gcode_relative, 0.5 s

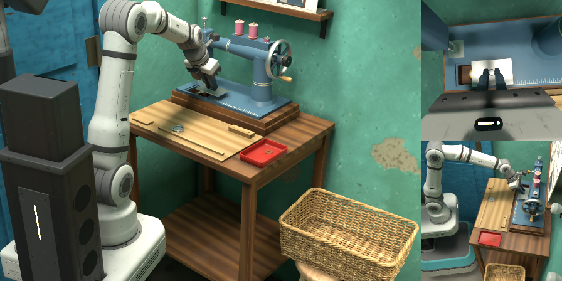R 637 -49 89, 49 -14 -86, -29 -96 -1, 14. Base. Camera -974 -716 793, 82 34 -46, 39 -92 1

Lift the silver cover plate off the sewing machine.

G91 G1 X-14.2 Y-48.2 Z-11.6 A0.0 B0.0 C0.0 S0.1
